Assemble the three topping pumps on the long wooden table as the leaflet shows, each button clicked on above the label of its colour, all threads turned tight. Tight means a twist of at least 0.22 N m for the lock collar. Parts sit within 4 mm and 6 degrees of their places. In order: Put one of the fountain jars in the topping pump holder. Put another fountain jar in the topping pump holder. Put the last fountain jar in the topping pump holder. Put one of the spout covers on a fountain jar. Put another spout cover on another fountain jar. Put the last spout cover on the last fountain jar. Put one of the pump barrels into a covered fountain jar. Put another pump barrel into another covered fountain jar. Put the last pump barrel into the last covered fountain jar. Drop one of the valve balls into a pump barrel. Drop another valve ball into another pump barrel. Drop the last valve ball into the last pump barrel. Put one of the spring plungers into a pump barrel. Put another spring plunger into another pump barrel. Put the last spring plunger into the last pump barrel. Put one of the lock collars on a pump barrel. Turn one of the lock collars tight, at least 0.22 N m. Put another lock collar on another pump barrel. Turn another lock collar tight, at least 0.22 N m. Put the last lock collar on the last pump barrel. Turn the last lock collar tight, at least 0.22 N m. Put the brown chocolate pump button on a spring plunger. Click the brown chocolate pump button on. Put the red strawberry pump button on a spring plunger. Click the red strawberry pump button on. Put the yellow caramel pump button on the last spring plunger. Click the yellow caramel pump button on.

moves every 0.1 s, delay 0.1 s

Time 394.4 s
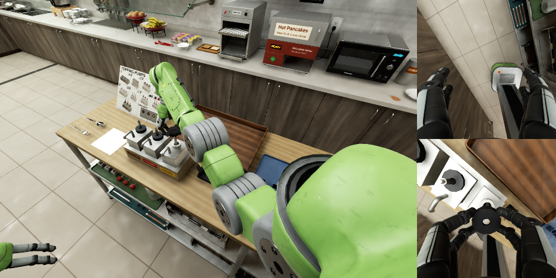C545 R462637396500600500598500520033t519475645i518525645m482525646r482475646e499583328 L372652271500600500582500557126t518574647i518426647m482426647r482574647e430614225 E465545

R502500498i502470488m502468487r502532487
Ri502470488m502468487r502532487
Ri502470488m502468487r502532487
R501505499i502470488m502468487r502532486
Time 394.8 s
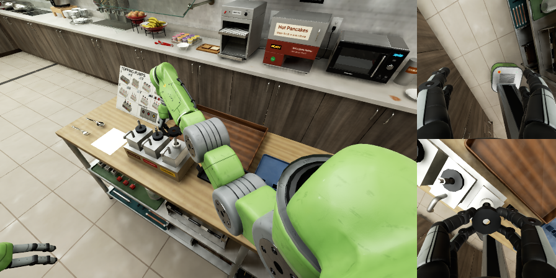C545 R462637396500600500598500520033t519475645i518525645m482525646r482475646e499583328 L372652271500600500582500557126t518574647i518426647m482426647r482574647e430614225 E465545

R501511498i502470488m502468487r502532486
R501515498i502470488m502468487r502532486
R501514499i502470488m502468487r502532487
R501515498i502470488m502468487r502532487
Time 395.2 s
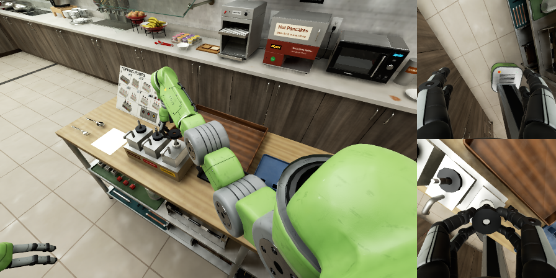C545 R462642396500600500598500520033t519475645i518525645m482525646r482475646e499587328 L372652271500600500582500557126t518574647i518426647m482426647r482574647e430614225 E465545

R502514499i502470488m502468487r502532486
R501516498i502470488m502468487r502532486
R501519499i502470488m502468487r502532486
R501520498i502470488m502468487r502532486
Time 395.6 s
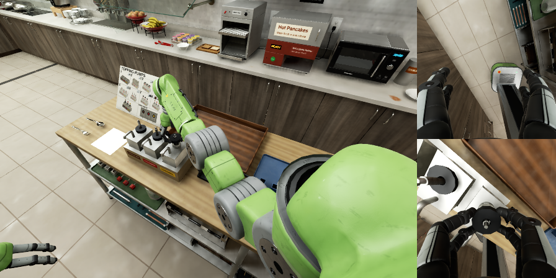C545 R462650396500600500598500520033t519475645i518525645m482525646r482475646e499591328 L372652271500600500582500557126t518574647i518426647m482426647r482574647e430614225 E465545

R501519499i502470488m502468487r502532486
R501514498i502470488m502468487r502532486
R501508499i502470488m502468487r502532486
R501503498i502470488m502468487r502532487
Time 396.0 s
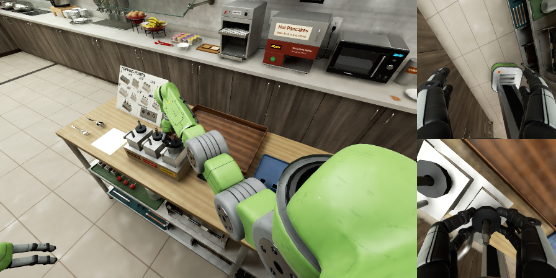C545 R462656396500600500598500520033t519475645i518525645m482525646r482475646e499594327 L372652271500600500582500557126t518574647i518426647m482426647r482574647e430614225 E465545

Rt499521492i502470488m502468487r502532487
Ri502470488m502468487r502532487
Ri502470488m502468487r502532487
Ri502470488m502468487r502532487
Ri502470488m502468487r502532487
Ri502470488m502468487r502532487
Ri502470488m502468487r502532487
R501502498500501500500i502470488m502468487r502532487
R501502498500508500500i502470488m502468487r502532487
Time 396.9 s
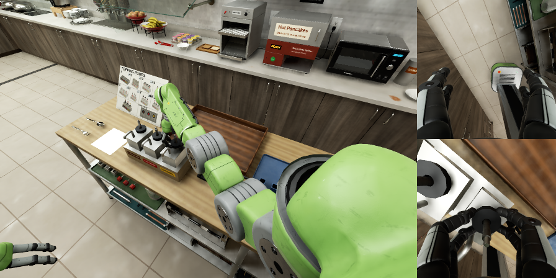C545 R462656396500600500598500520033t519475645i518525645m482525646r482475646e499595328 L372652271500600500582500557126t518574647i518426647m482426647r482574647e430614226 E465545

R502502498500516500500i502470488m502468487r502532487
R502502498499527500500i502470488m502468487r502532487
R501502498499535500500i502470488m502468487r502532487
R501502498500540500500i503470488m503468487r502532487
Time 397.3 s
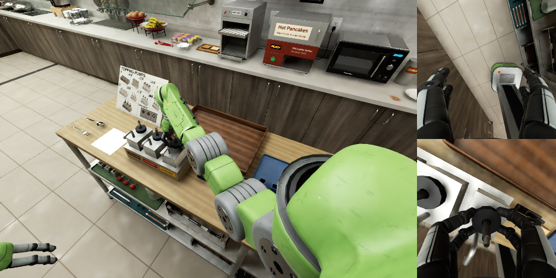C545 R462656396500600500599500486033t519475645i518525645m482525646r482475646e499596328 L372652271500600500582500557126t518574647i518426647m482426647r482574647e430614226 E465545

R501502498500540500500i503470488m503468487r503532487
R501502498500540500500i503470488m503468487r503532487
R501502498500540500500i503470488m503468487r503532487
R501502498500540500500i503470488m503468487r503532487
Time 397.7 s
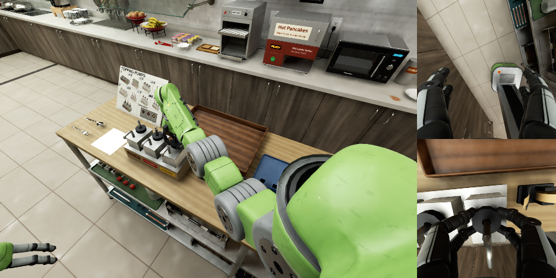C545 R462656396500600501576501435033t519475645i518525645m482525646r482475646e499599328 L372652271500600500582500557126t518574647i518426647m482426647r482574647e430614226 E465545

R501502498499539500500i503470488m503468487r503532487
R501502498499533500500i503470488m503468487r503532487
R501502498500524500500i503470488m503468487r503532487
R501502498500513500500i503470488m503468487r503532487
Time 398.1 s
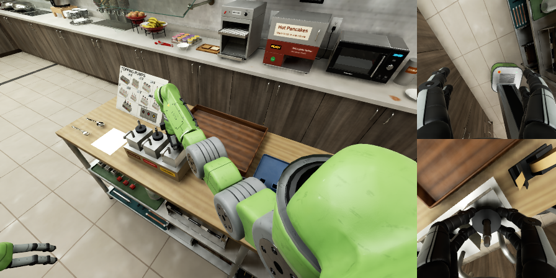C545 R462656396500600501540501408033t519475645i518525645m482525646r482475646e499601328 L372652271500600500582500557126t518574647i518426647m482426647r482574647e430614226 E465545

R501502498500505500500i503470488m503468487r503532487
Ri503470488m503468487r503532486
Ri503470488m503468487r503532486
Ri503470488m503468487r503532487
Ri503470488m503468487r503532487
Rt499516494i502477492m502475491r502525491
Rt500506498i501492498m501491498r501509498
Rt500499500i500501500m500501500r500499500
Rt500499500i500501500m500501500r500499500
Rt500499500i500501500m500501500r500499500
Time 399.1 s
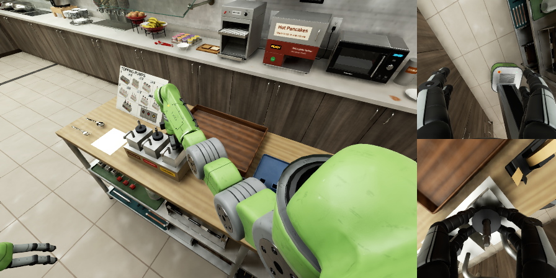C545 R462656396500600501536501407037t519473645i518526646m482527646r482473646e499601328 L372652271500600500582500557126t518574647i518426647m482426647r482574647e430614226 E465545

Rt500498500i500502500m500502500r500499500
Rt500497500i500503500m500503500r500498500
Rr500498500
R501497499t500499500i500501500m500501500
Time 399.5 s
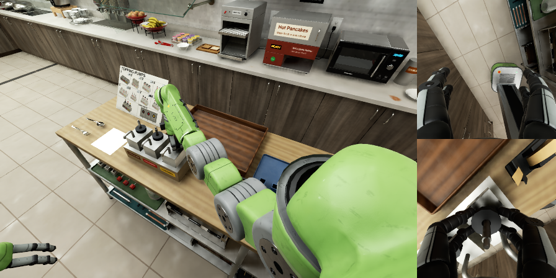C545 R462657395500600500536500407042t519471646i518529646m482529646r482471646e499601327 L372652271500600500582500557126t518574647i518426647m482426647r482574647e430614225 E465545

R501490499i500501500m500501500r500498500
R501483499t500499501i500502501m500501501
R501480498m500502501
R501482498t500498501r500499501
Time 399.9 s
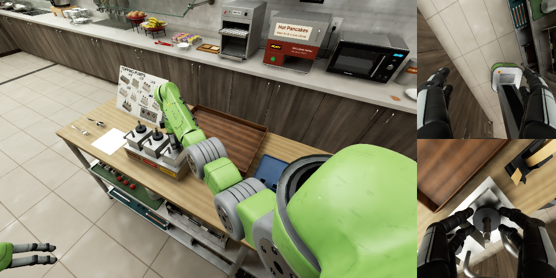C545 R462652396500600501536501407045t519469646i518531646m482531646r482469646e499599328 L372652271500600500582500557126t518574647i518426647m482426647r482574647e430614225 E465545

R501489499
hold
hold
hold
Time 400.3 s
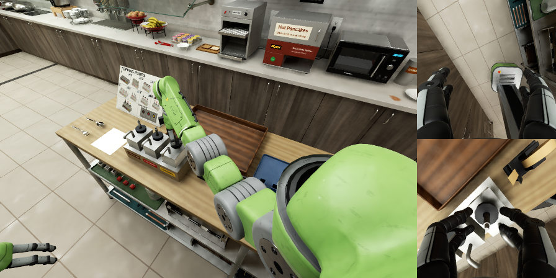C545 R462649396500600501536501407047t519468647i518532647m482532647r482468647e499598328 L372652271500600500582500557126t518574647i518426647m482426647r482574647e430614226 E465545

R501500498500490500500t500503500i500497500m500497500r500503500
R501500498500479500500t500509500i500491500m500491500r500509500
R501500498500466500500t500512500i500488500m500488500r500512500
R501500498500456500500t500512500i500488500m500487500r500513500
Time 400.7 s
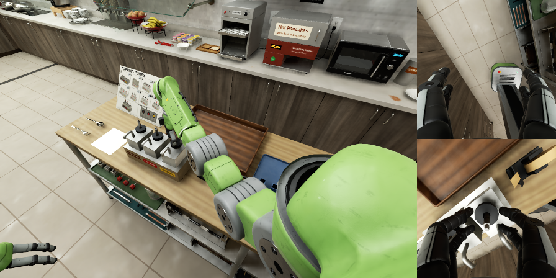C545 R462649396500600500553500415037t519474647i518527647m482527647r482473647e499597328 L372652271500600500582500557126t518574647i518426647m482426647r482574647e430614225 E465545

R501501499500450500500t500503499i500496499m500495499r500505499
R501501499500449500500t500510497i500485495m500485495r500515495
R501500499500450500500t500504500i500496500m500496500r500504500
R501500499500450500500t500507498i500491497m500490497r500510497
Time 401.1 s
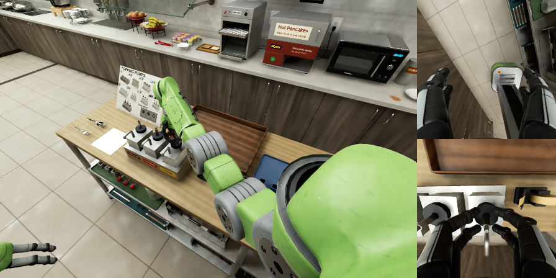C545 R462650396500600500595500470013t519485645i518514644m482513645r482487645e499593328 L372652271500600500582500557126t518574647i518426647m482426647r482574647e430614225 E465545

R501501498500450501500t500498501i500504502m500503502r500497502e500496501
R501501499500450501500t500498501i500502501
R502501498500450500500i500504502e499500501
R501500499501451500500
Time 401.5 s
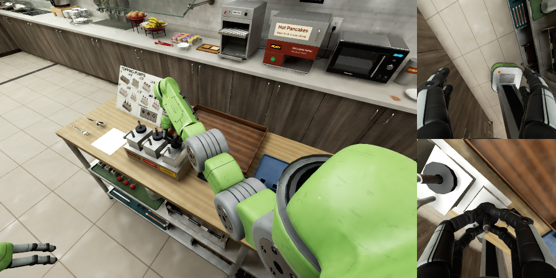C545 R462650396500600499592500539013t519485646i518514646m482514646r482486646e499592328 L372652271500600500582500557126t518574647i518426647m482426647r482574647e430614225 E465545

R501501499500459500500
R501500499500470500500
R501502498500484500500
R501505498
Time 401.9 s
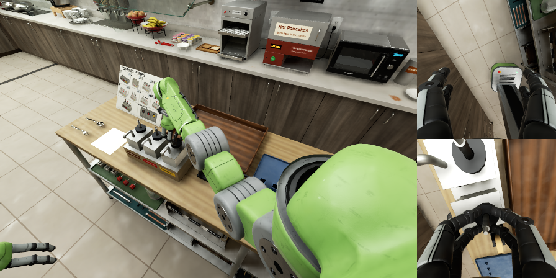C545 R462650396500600500560500580014t519485646i518515646m482515646r482485646e499591328 L372651271500600500582500557126t518574647i518426647m482426647r482574647e430614225 E465545

R501505499
R501505499500502500500
R501505499500512500500
R501505499500524500500
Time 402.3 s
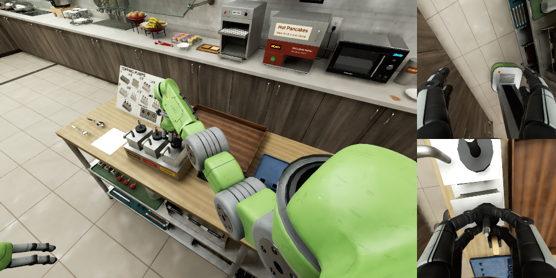C545 R462651396500600500560500580014t519485646i518515646m482515646r482486646e499591329 L372651271500600500582500557126t518574647i518426647m482426647r482574647e430614226 E465545

R501505499500540500500t500501501m500501501r500499501
R501505499499552500500i500500501
R501505499499558500500
R502506499500559500500
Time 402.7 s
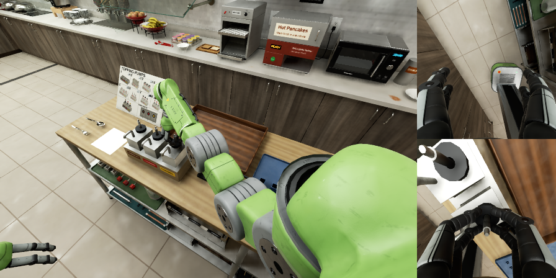C545 R462651396499600500594501534014t518485647i518515647m482515646r482485647e499594329 L372651271500600500582500557126t518574647i518426647m482426647r482574647e430614226 E465545

R502506499500559500500
R502506499499559500500
R502506499499560500500
R502506499499560499500t500500499
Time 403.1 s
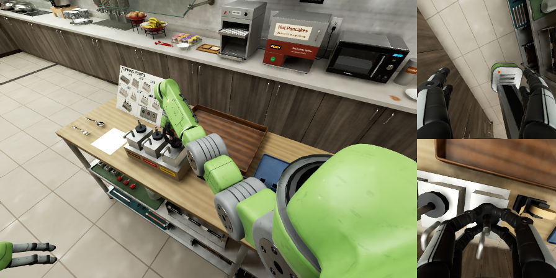C545 R462651396499600501589501454014t518485647i518515647m482515647r482485647e499598329 L372651271500600500582500557126t518574647i518426647m482426647r482574647e430614226 E465545

R502506498499559499500r500499500
R502506498499559500500
R502506498500560500500i500501500
R502506499500559500500
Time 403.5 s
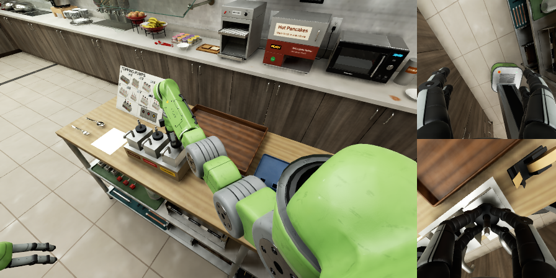C545 R462651396499600501527501404013t518485646i518514646m482515646r482485647e499601329 L372651271500600500582500557126t518574647i518426647m482426647r482574647e430614226 E465545

R501505499499559500500
R502505499499559500500
R502505498499560499500i500502501
R501505498499560499500
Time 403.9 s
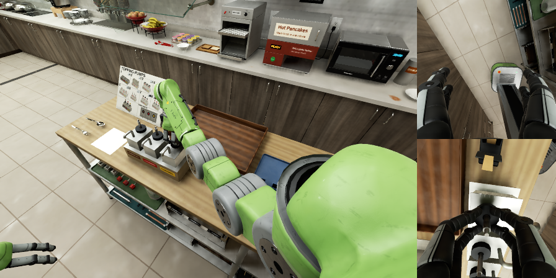C545 R462651396500600501448500415013t518485646i518514646m482515646r482485646e498603330 L372651271500600500582500557126t518574647i518426647m482426647r482574647e430614226 E465545

R501505498499559500500i500502501
R502505498500559500500
R502505498499559500500i500503501r500500501
R502505498499560500500t500499501
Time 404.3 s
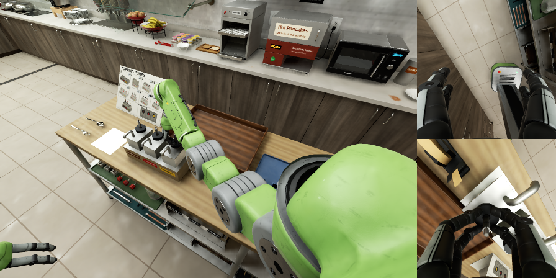C545 R462651396500600501402500480013t518485646i518514646m482515646r482485646e498605330 L372651271500600500582500557126t518574647i518426647m482426647r482574647e430614226 E465545

R501505498499560500500
R501505498499559500500m500501501
R501506498499559500500
R501506498499559500500i500502501
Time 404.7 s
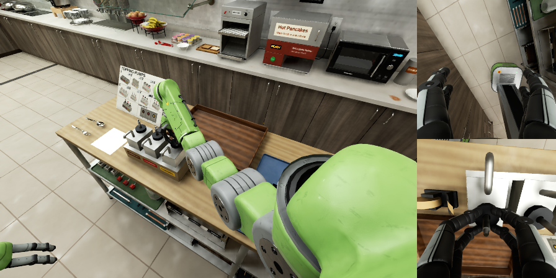C545 R462651396500600500419500559014t518485647i518515647m482515647r482485647e498606330 L372651271500600500582500557126t518574647i518426647m482426647r482574647e430614226 E465545

R501506498499559500500
R502506498499557500500
R502506498499548500500
R501506498500536500500
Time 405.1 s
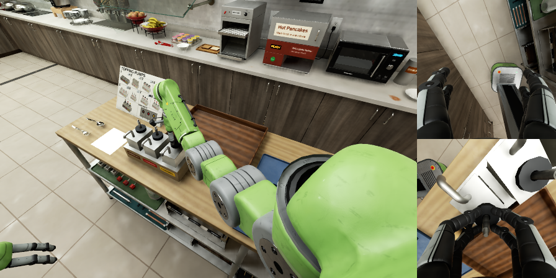C545 R462652396500600500485500599014t518485647i518515647m482515647r482485647e498606331 L372651271500600500582500557126t518574647i518426647m482426647r482574647e430614226 E465545

R501506498500521500500m500502501
hold
hold
hold
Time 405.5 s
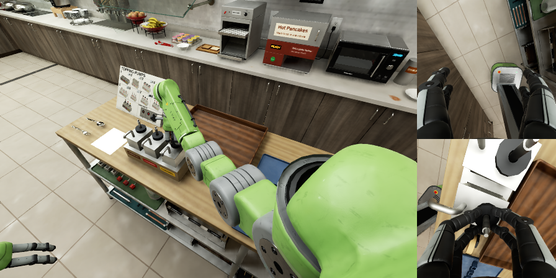C545 R462652397500600501510499600014t518485647i518515647m482515647r482485647e498607331 L372651271500600500582500557126t518574647i518426647m482426647r482574647e430614226 E465545

R501502498
R501498498r500499500
R501496499m500502500
R502494499500499501500i500500501m500501500
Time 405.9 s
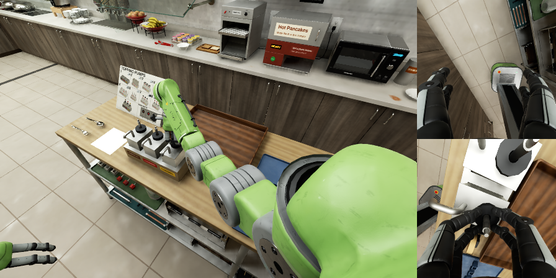C545 R462651396500600500510500600016t518485647i518517647m482516647r482485647e498606330 L372651271500600500582500557126t518574647i518426647m482426647r482574647e430614225 E465545

R502494498500489501500i500499500m500499500
R502496497500477500500i500498499m500499500
R501498497500462500500r500501500
R501499498500450500500
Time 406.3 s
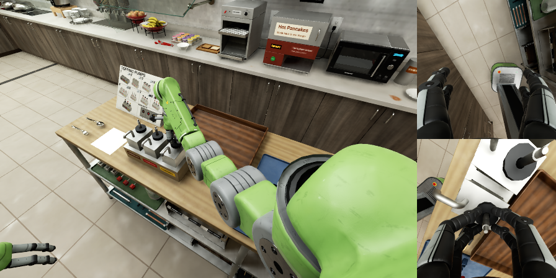C545 R462650396500600500480500598014t518485647i518515647m482516647r482484647e498606330 L372651271500600500582500557126t518574647i518426647m482426647r482574647e430614226 E465545

R501500499500444500500
R501500499500443500500
R501499499500443500500
R501499498500443500500
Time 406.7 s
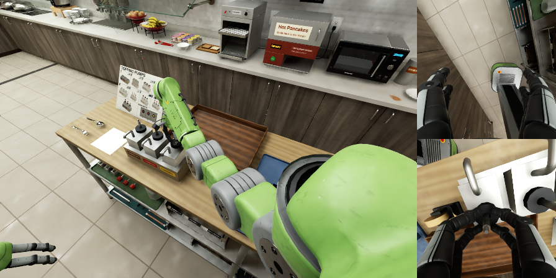C545 R462650396500600500415500553014t518485647i518515647m482516647r482485647e498605329 L372651271500600500582500557126t518574647i518426647m482426647r482574647e430614225 E465545

R501500498500444500500
R501500498500443500500
R501499499500443500500
R501499499500443500500
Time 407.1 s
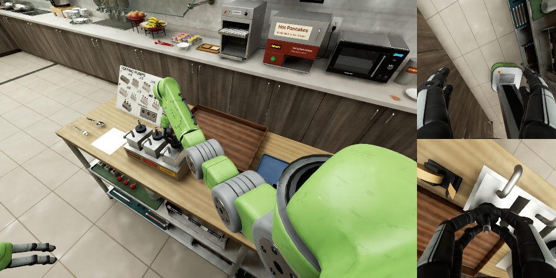C545 R462650396500600499403500476014t518485647i518515647m482516647r482485647e498604329 L372651271500600500582500557126t518574647i518426647m482426647r482574647e430614226 E465545

R501499499501443500500
R501500498501444500500
R501500498500444500500
R501499498500443500500
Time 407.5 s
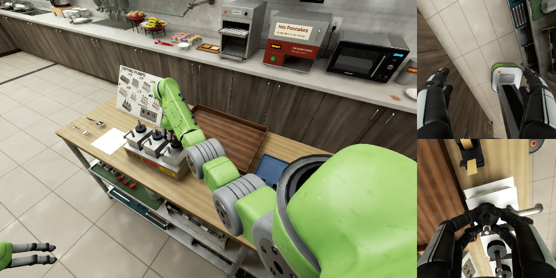C545 R462650396500600500449500414014t518485647i518515647m482516647r482485647e499602329 L372651271500600500582500557126t518574647i518426647m482426647r482574647e430614225 E465545

R501499499500443500500
R501500499500443500500
R501499499500443500500
R501499498500443500500
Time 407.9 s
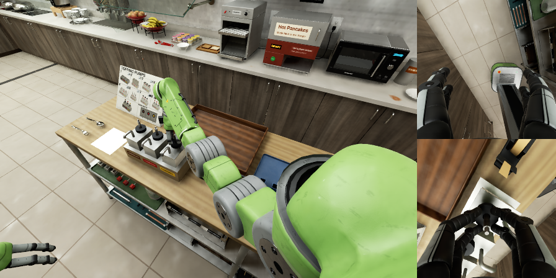C545 R462650396500600500528500404014t518485647i518515647m482516647r482485647e499599328 L372651271500600500582500557126t518574647i518426647m482426647r482574647e430614225 E465545

R501499498501443500500
R501500499501444501500
R501500499500443501500
R501499499500443500500
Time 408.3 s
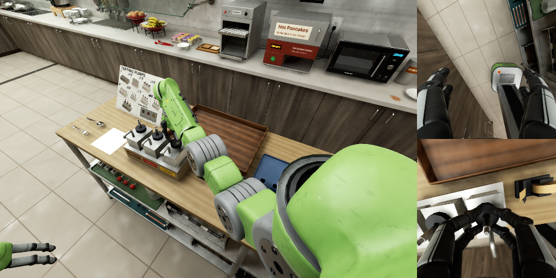C545 R462651396500600500588500453014t518485647i518515647m482516647r482485647e499597328 L372651271500600500582500557126t518574647i518426647m482426647r482574647e430614226 E465545

R501499499500443500500
R501500498500444500500
R501499498500443500500
R501499498500445500500
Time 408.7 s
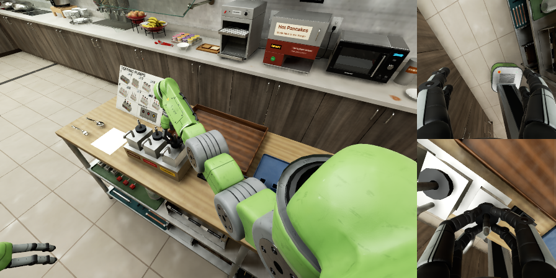C545 R462651395500600500595500532014t518485647i518515647m482516647r482485647e499593328 L372651271500600500582500557126t518574647i518426647m482426647r482574647e430614225 E465545

R501499499500454500500e499495501
R501500499500466501500
R501502499500482501500
R501504499
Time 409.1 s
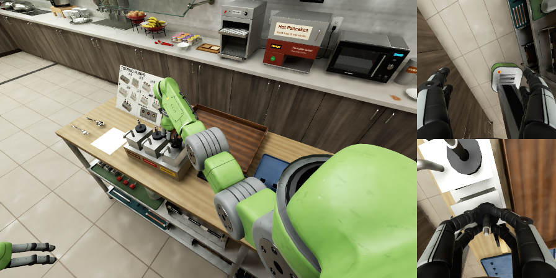C545 R462651396499600500568501574014t518485647i518515647m482516647r482485647e499591328 L372651271500600500582500557126t518574647i518426647m482426647r482574647e430614225 E465545

R502506498500499500500
R501506498500502500500
R501506498500512500500
R501506498500524500500
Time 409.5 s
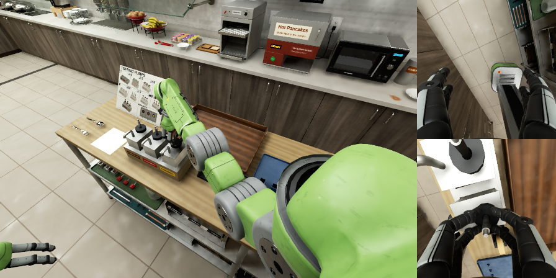C545 R462651396499600500571500570014t518485647i518515647m482515647r482486647e499592328 L372651271500600500582500557126t518574647i518426647m482426647r482574647e430614226 E465545

R501506498500539500500t500500499r500499500
R501506498499552500500
R501506499499558500500
R501506498499559500500
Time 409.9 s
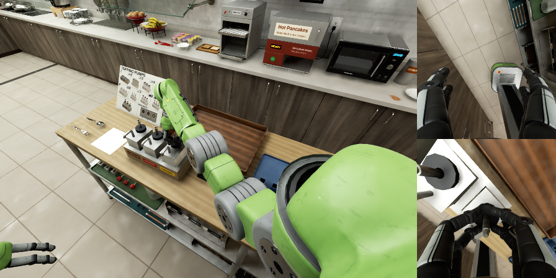C545 R462651396500600500599500513013t518485646i518514646m482515646r482485646e499595329 L372651271500600500582500557126t518574647i518426647m482426647r482574647e430614226 E465545

R501505498500559500500
R501505498500559500500t500500501
R501505498500560500500i500501501m500500501
R501505499500559500500i500502501
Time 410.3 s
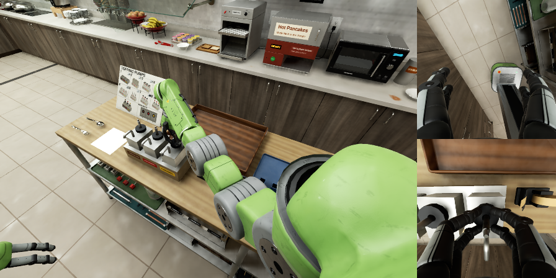C545 R462651396500600500577500436013t518485647i518514646m482515646r482485646e499599329 L372651271500600500582500557126t518574647i518426647m482426647r482574647e430614226 E465545

R501505499500559500500e499504499
R501506499500559500500m500499500e499505500 Le499498501
R501506499500559500500
R501506499500560500500
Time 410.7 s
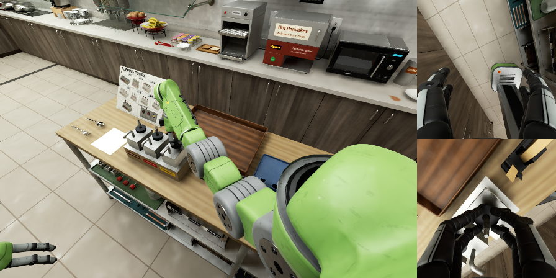C545 R462651396500600501506501400013t518485647i518514646m482515646r482485646e499601329 L372651271500600500582500557126t518574647i518426647m482426647r482574647e430614226 E465545

R501505499499560500500i500502501
R501505499499560500500
R501505499499559500500
R502505499500559500500t500499500i500502501
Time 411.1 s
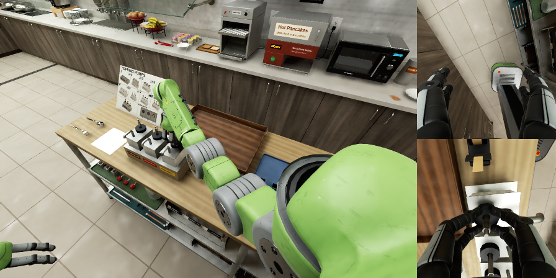C545 R462652396500600500430500428013t518485647i518515646m482515646r482485646e498603330 L372651271500600500582500557126t518574647i518426647m482426647r482574647e430614226 E465545

R502505499500559500500
R502505499500559500500
R502505499499559500500
R502505499499559500500i500503501
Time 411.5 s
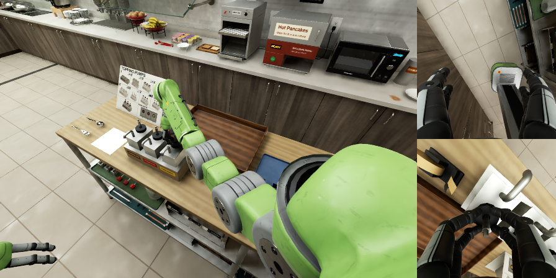C545 R462652396500600500400500502013t518485646i518514646m482515646r482485646e498605330 L372651271500600500582500557126t518574647i518426647m482426647r482574647e430614226 E465545

R502505498499560500500r500501500
R502505498500560500500
R502505498499559500500
R502505498499559500500m500499501r500501501
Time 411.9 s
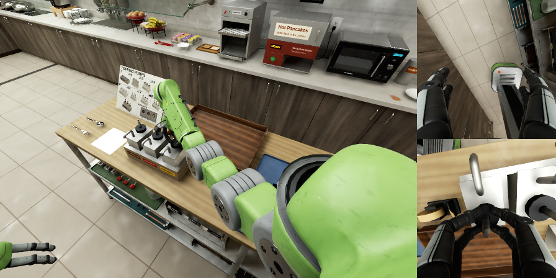C545 R462652396500600500433500575014t518485646i518515646m482515646r482485646e498606330 L372651271500600500582500557126t518574647i518426647m482426647r482574647e430614226 E465545

R502505498499559500500
R502505498499557500500
R502505498499548500500i500502501
R502506498499536500500
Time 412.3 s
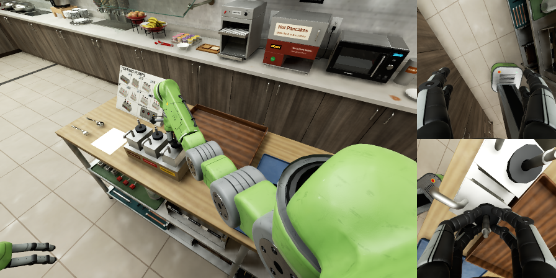C545 R462652396500600500503500600016t518485647i518516647m482515647r482485647e498606330 L372651271500600500582500557126t518574647i518426647m482426647r482574647e430614226 E465545

R502506498499521500500i500501501m500499500
hold
Ri500501500
Rr500499500
